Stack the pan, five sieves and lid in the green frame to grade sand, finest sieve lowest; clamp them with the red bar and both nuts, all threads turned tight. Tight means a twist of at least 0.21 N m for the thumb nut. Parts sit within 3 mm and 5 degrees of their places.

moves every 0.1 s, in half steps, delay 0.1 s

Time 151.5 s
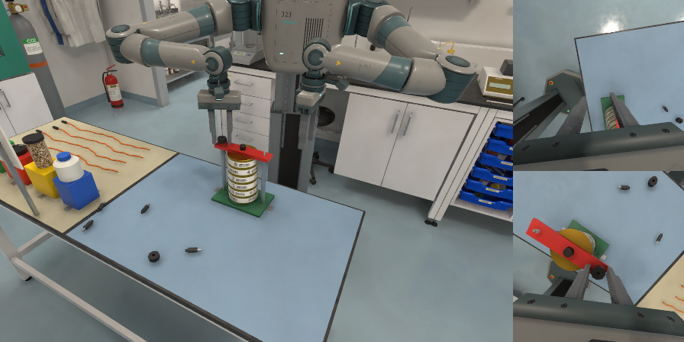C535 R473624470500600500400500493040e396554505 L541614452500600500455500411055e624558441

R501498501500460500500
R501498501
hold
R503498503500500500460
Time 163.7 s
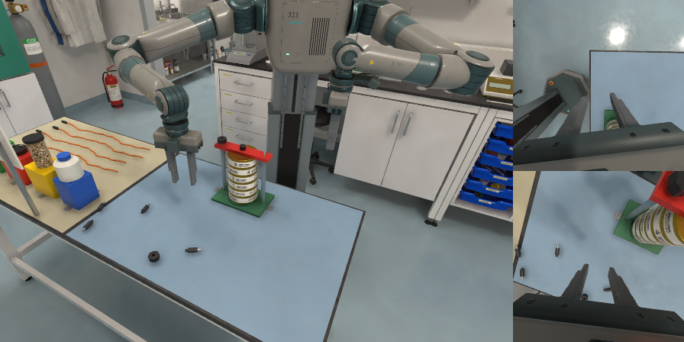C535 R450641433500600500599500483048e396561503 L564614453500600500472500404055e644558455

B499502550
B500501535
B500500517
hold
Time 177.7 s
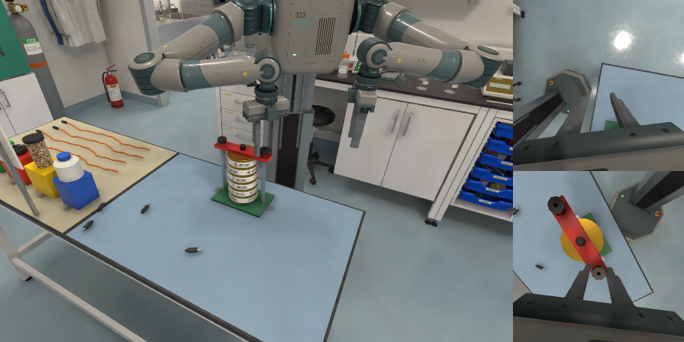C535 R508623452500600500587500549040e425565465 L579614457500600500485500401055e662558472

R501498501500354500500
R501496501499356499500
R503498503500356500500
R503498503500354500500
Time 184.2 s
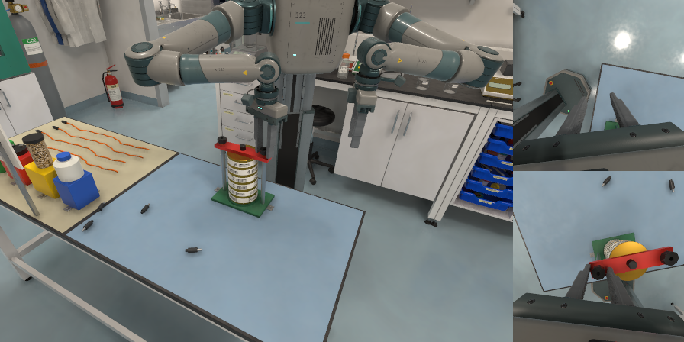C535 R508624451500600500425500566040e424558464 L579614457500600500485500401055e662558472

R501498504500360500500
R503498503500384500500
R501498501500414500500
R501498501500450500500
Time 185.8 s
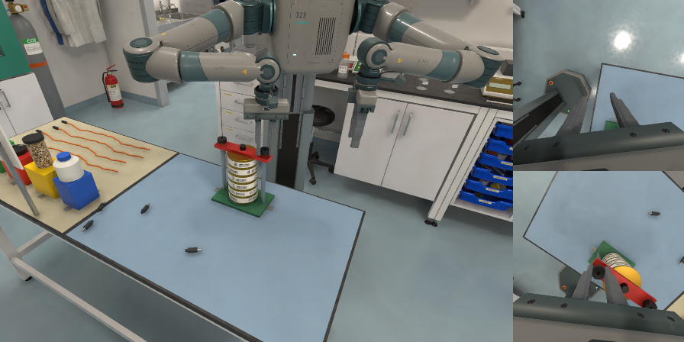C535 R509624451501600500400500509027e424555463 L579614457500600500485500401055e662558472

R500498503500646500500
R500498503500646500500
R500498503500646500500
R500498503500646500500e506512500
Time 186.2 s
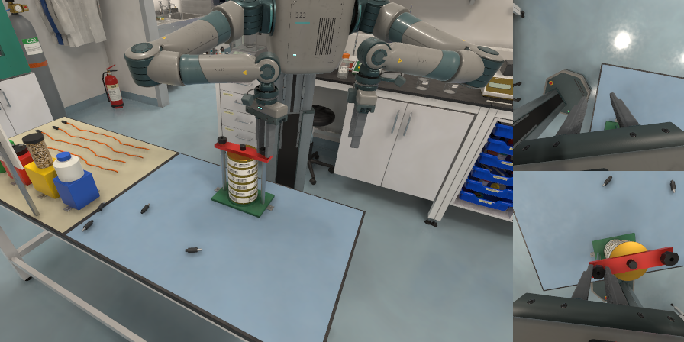C535 R509624451501600500439500580027e424559464 L579614457500600500485500401055e662558472

R500498503500646500500
R500498503501646501500
R500498503501646501500
R500498503501646501500
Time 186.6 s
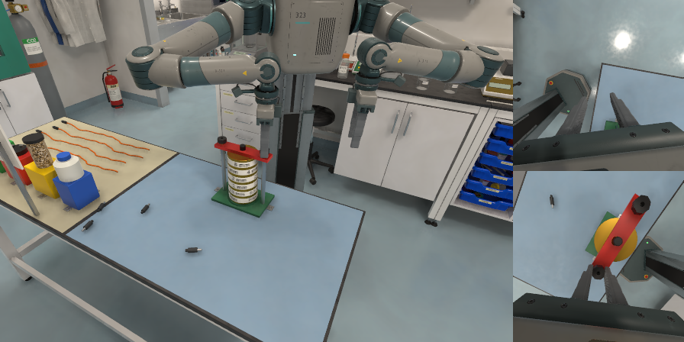C535 R509624451500600500518500598027e425561465 L579614457500600500485500401055e662558472

R500498503500646500500
R500498503500646500500
R500498503500646500500
R500498503500646500500e504516502
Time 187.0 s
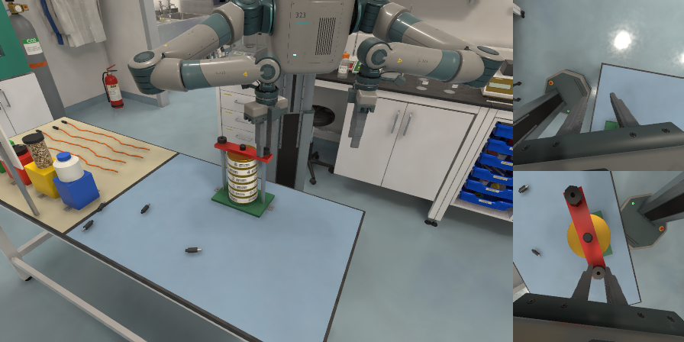C535 R509624451500600500585500552027e425565465 L579614457500600500485500401055e662558472

R500498503500646500500
R500498503500646500500
R500498503500638500500
R500498503500600500500 L500498503
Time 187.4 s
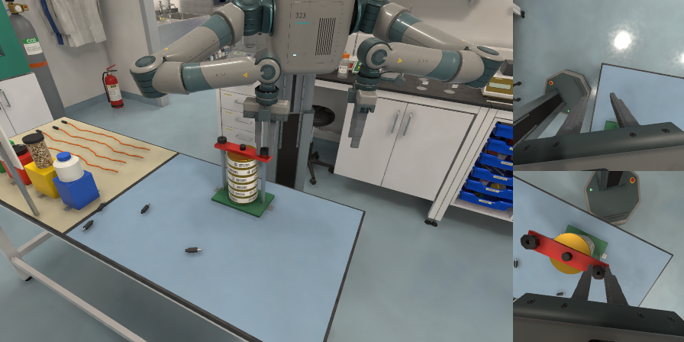C535 R509624451500600500596500471027e426568466 L579614457500600500485500401055e662558472

hold
hold
hold
hold
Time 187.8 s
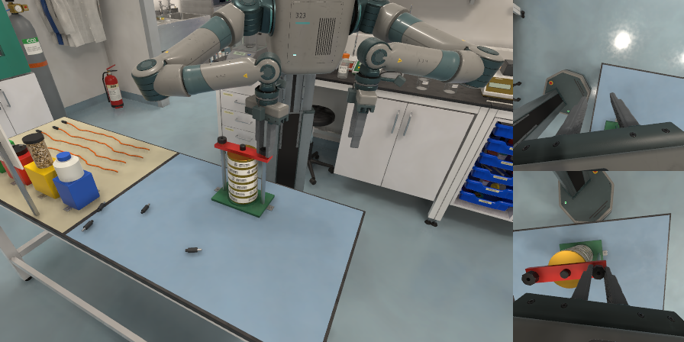C535 R509624451500600500575500434027e426570466 L579614457500600500485500401055e661558472

hold
R500498503500454500513
R500498503500408500500
R500498503500370500500e497476494
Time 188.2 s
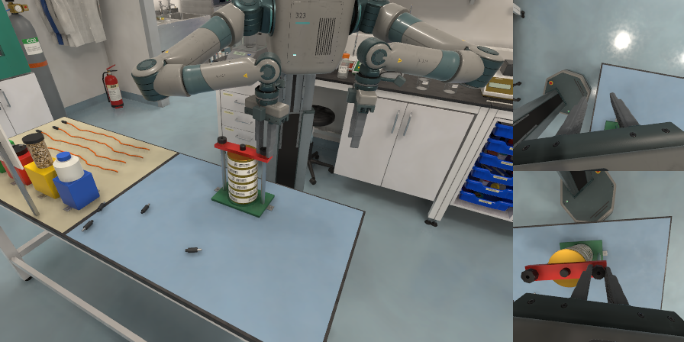C535 R508624451500600500582500442040e426570466 L579614457500600500485500401055e661558472

R501498501500358500500
R501498501500354500500
R503498503500354500500
R501498501500354500500
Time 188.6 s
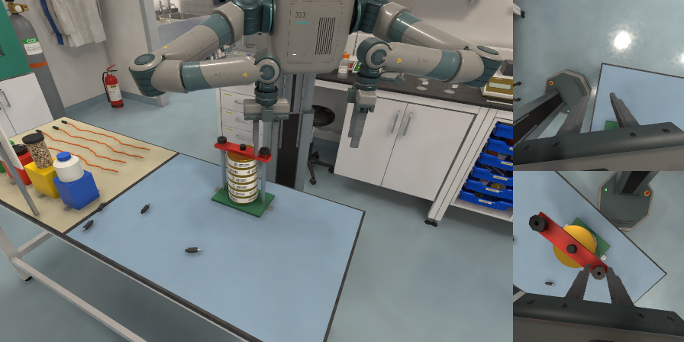C535 R508624451500600500598500519040e426566466 L579614457500600500485500401055e661558472

R503498503500354500500
R500498503500354500500
R501498501500354500500
R500498503500354500500e497478494
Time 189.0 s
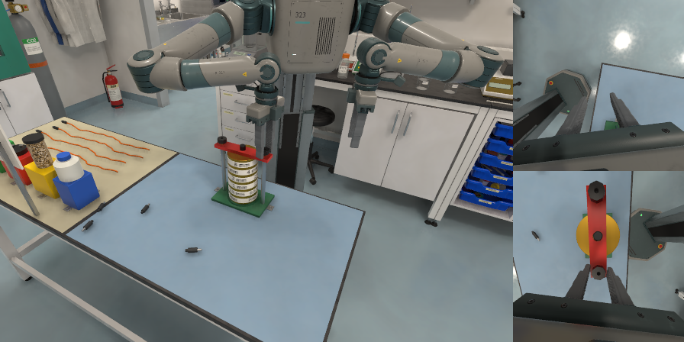C535 R508624451500600500551500586040e425563465 L579614457500600500485500401055e661558472

R503498503500356500500
R501496501499356501500
R501498501500354500500
R501498501500354500500
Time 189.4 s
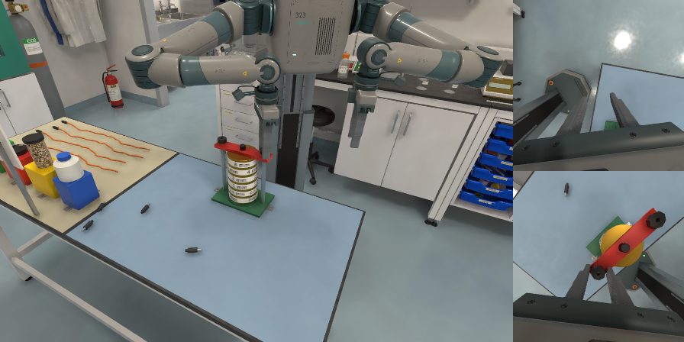C535 R508624451500600500471500596040e425560464 L579614457500600500485500401055e661558472

R501498501500354500500
R501498504499354499500
R501498504499360499500e497480497
R501498504500384500500
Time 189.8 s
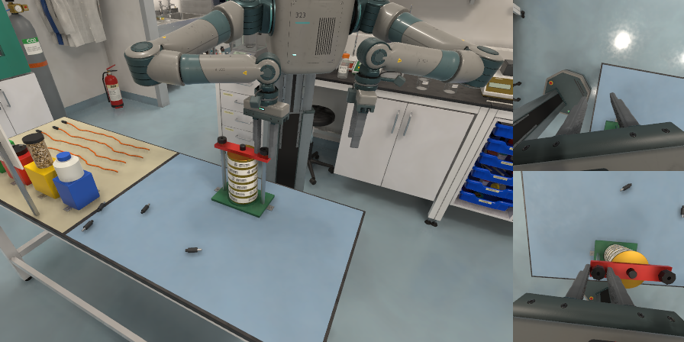C535 R508624451500600500409500542040e425558464 L579614457500600500485500401055e661558472

R501498501500414500500
R501496501500450500500
hold
hold
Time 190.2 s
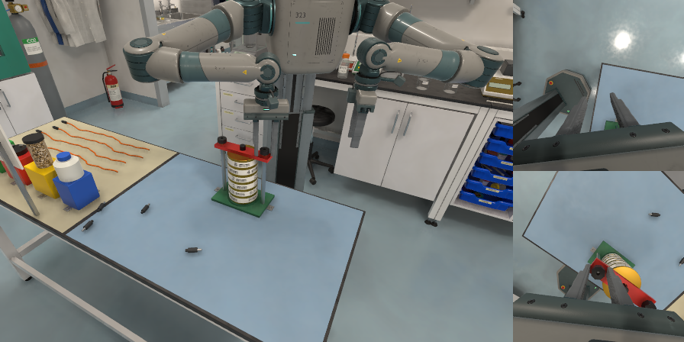C535 R508624451500600500400500496040e424555463 L579614457500600500485500401055e661558472

R503498503500498500460
hold
R500498503
hold
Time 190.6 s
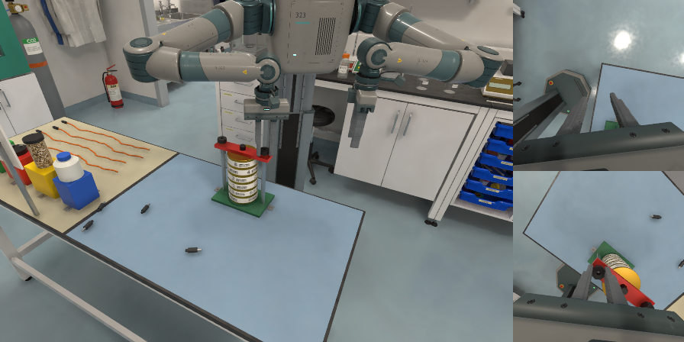C535 R509624451500600500400500494027e424555463 L579614457500600500485500401055e661558472

R500498503500508500500
R500498503500546500500
R500498503500588500500
R500498503500622500500
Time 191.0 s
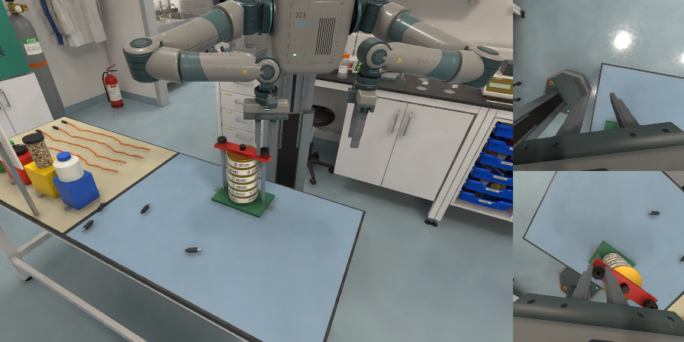C535 R509624451501600500400501507027e424555463 L579614457500600500485500401055e661558472

R500498503500638500500
R500498503500644500500
R500500503500646500500
R500500503500646500500e506514500
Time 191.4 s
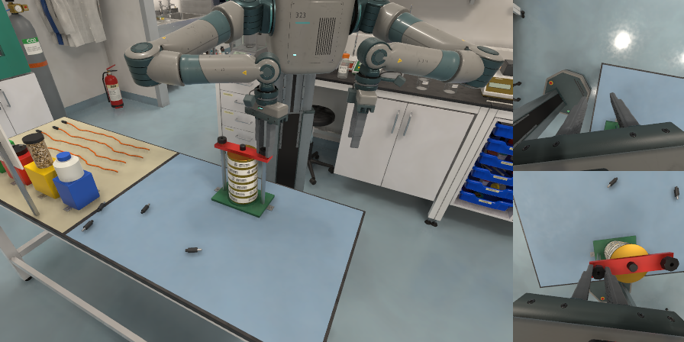C535 R509624451501600500434501575027e424558464 L579614457500600500485500401055e661558472

R500500503500646500500
R500500503500646500500
R500500503500646500500
R500500503500646500500
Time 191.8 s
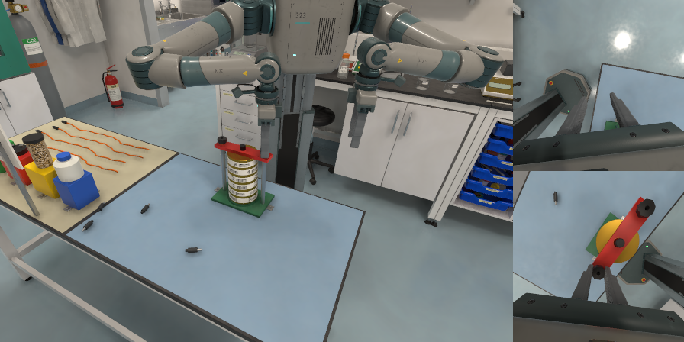C535 R509624451500600499511501599027e425561464 L579614457500600500485500401055e661558472

R500500503500646500500
R500500503500646500500e504516502
R500500503500646500500
R500500503500646500500
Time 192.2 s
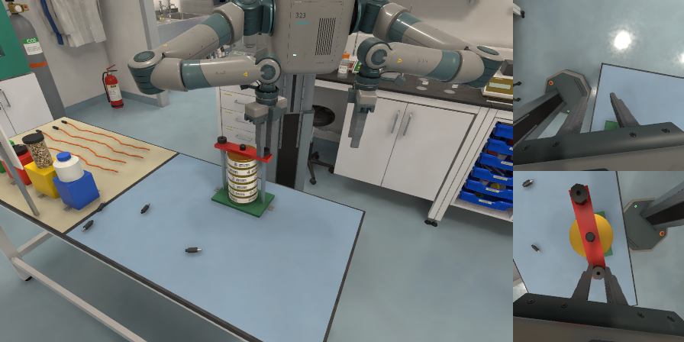C535 R509624451500600500582501558027e425564465 L579614457500600500485500401055e661558472

R500500503500646500500
R500500503500646500500
R500500503500646500500
R500500503500646500500
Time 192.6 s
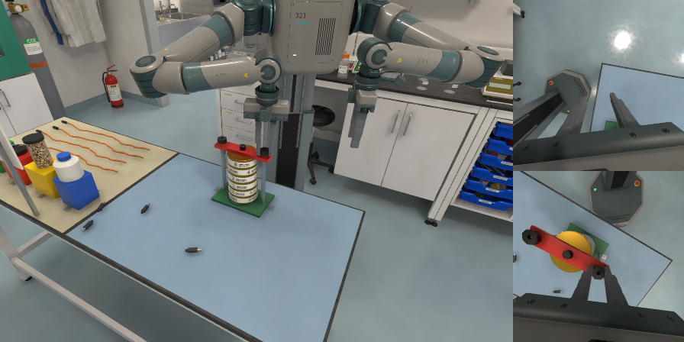C535 R509624452499600500598501478027e426567466 L579614457500600500485500401055e661558472

R500500503500638500500e504516504
R500500503500598500500
R500500503500554500500
hold
